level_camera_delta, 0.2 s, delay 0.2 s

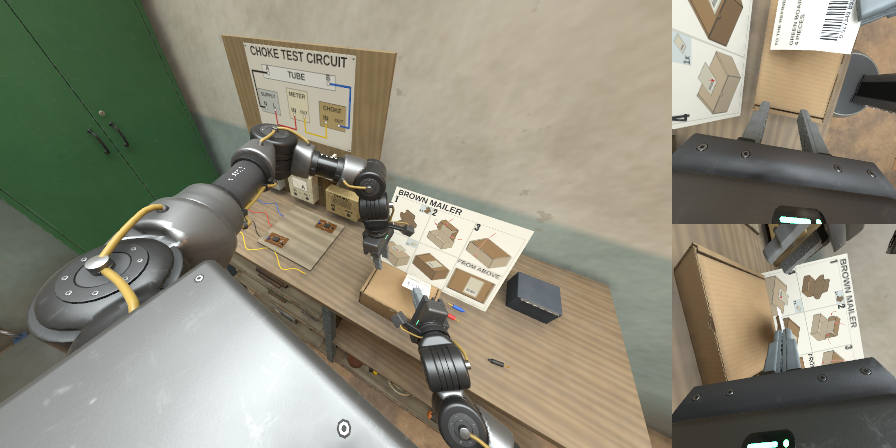R 223 580 290, 8 38 92, 22 -91 36, 0. L 145 589 407, 22 97 -14, -54 0 -84, 40. Base. Camera 751, 0 72 69, 100 0 0

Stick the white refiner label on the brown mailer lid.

R488501508500500500499 L501499499 B500500500
